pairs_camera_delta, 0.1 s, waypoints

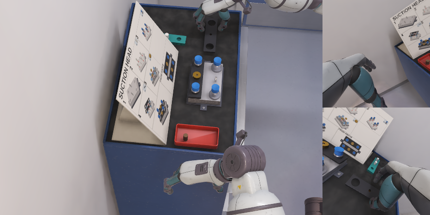R 198 -319 1963, -1 54 84, -99 -11 6, 51, tips 21 22 153, 34 93 155, 9 94 154. L 98 231 1457, 2 55 84, 100 6 -6, 119, tips 22 14 152, 30 -130 154, 6 -130 154. Base. Camera 2489, -2 -55 -84

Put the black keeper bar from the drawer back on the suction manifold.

R: position x=+0 y=+7 z=+8 rotation rx=-0.3 ry=+0.0 rz=+0.1 thumb thumb_x=+0 thumb_y=+0 thumb_z=+0 index index_x=+0 index_y=+0 index_z=+0 middle middle_x=+0 middle_y=-1 middle_z=+0 | L: position x=+0 y=+0 z=+0 | base forward=+0 left=+0 turn_left=+0.0
